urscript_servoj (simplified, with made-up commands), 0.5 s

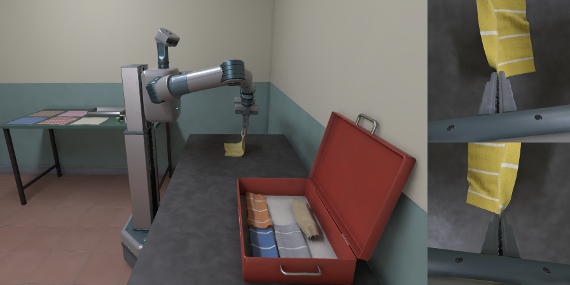R joints 108 29 -114 114 -77 65 -11, 523 -87 147, -5 10 -99, 100 -1 -6, 3. L joints 89 35 -89 114 -87 86 -11, 524 106 147, -6 -10 -99, -100 1 6, 3. Torso joints 675. Base. Camera 433 -1718 625, -5 95 -31, 100 5 -1
right: servoj([1.8821, 0.5066, -1.9940, 1.9859, -1.3438, 1.1300, -0.1963])
right: rq_move(250)
left: servoj([1.5456, 0.6069, -1.5485, 1.9959, -1.5163, 1.4951, -0.1961])
left: rq_move(250)
set_torso([0.675])
set_base([0.000, 0.000, 0.0000])

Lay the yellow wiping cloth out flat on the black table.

right: servoj([1.7378, 0.4241, -2.0118, 1.6312, -1.2636, 1.1515, -0.4779])
right: rq_move(246)
left: servoj([1.4581, 0.5130, -1.5785, 1.6385, -1.5201, 1.4710, -0.4589])
set_base([0.000, 0.000, -0.0002])
